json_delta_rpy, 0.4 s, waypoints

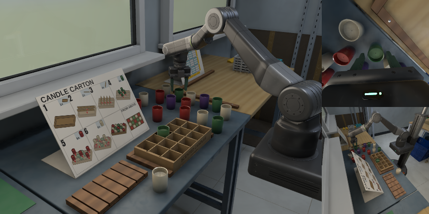R 705 -274 75, 0 0 -100, -69 -72 0, 64. Base. Camera -53 966 625, 53 -74 -41, -81 -58 1

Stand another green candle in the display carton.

{"arm": {"position": {"x": -0.3, "y": 0.4, "z": -10.7}, "rotation": {"roll": -0.1, "pitch": -0.1, "yaw": 0.0}}, "base": {"forward": 0.0, "left": -0.1, "turn_left": 0.0}}
